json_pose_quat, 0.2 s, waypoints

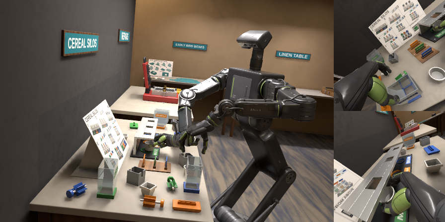R 552 -109 58, 81 -34 -48, -39 -92 0, 47, tips 15 14 124, 24 76 126, 6 76 125, -10 42 56, -22 41 51. L 535 313 181, 1 -1 -100, -90 43 -1, 68, tips 15 -5 124, 24 -88 125, 6 -88 125, -10 -40 66, -22 -39 59. Base. Camera 1152 1339 605, -41 -88 -22, -91 40 10
{"right": {"position": [0.552, -0.109, 0.058], "rotation": [0.103, 0.843, -0.172, 0.498], "gripper": 0.047, "thumb": [0.015, 0.014, 0.124], "index": [0.024, 0.076, 0.126], "middle": [0.006, 0.076, 0.125], "ring": [-0.010, 0.042, 0.056], "little": [-0.022, 0.041, 0.051]}, "left": {"position": [0.535, 0.313, 0.181], "rotation": [0.000, -0.531, 0.847, -0.006], "gripper": 0.068, "thumb": [0.015, -0.005, 0.124], "index": [0.024, -0.088, 0.125], "middle": [0.006, -0.088, 0.125], "ring": [-0.010, -0.040, 0.066], "little": [-0.022, -0.039, 0.059]}, "base": [0.000, 0.000, 0.000]}

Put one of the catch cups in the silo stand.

{"right": {"position": [0.566, -0.117, 0.055], "rotation": [0.102, 0.844, -0.171, 0.499], "gripper": 0.033, "thumb": [0.016, 0.031, 0.122], "index": [0.023, 0.067, 0.124], "middle": [0.006, 0.068, 0.123], "little": [-0.021, 0.041, 0.051]}, "left": {"thumb": [0.015, -0.006, 0.124], "ring": [-0.010, -0.041, 0.065], "little": [-0.021, -0.039, 0.059]}}
